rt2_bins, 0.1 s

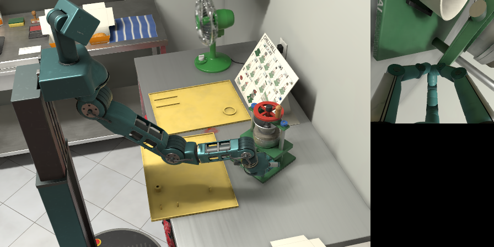R 726 -95 73, 77 35 -53, 48 22 85, 0, tips 0 -10 148, 0 0 147, -9 5 147. Base. Camera 179 -1266 1356, 13 75 -64, 98 -20 -4

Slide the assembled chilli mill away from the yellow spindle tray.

0 122 126 133 128 128 128 255 128 123 130 134 131 133 122 132 132 128 128 128
